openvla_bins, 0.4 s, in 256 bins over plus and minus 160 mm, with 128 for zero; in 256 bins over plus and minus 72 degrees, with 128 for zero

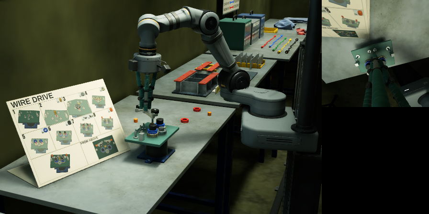R -58 -3 1683, -5 95 30, -8 -30 95, 16. Base. Camera 699, 1 -95 -31

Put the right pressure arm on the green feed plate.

132 125 137 127 155 135 18 128 128 128
